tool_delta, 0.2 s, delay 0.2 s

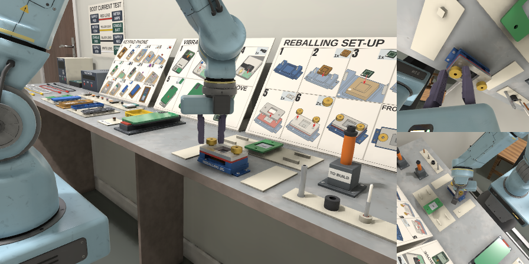R 44 182 607, 1 100 1, 100 -1 6, 29. Camera 237, 0 27 96, 100 -2 0

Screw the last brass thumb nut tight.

R511495500500500400500
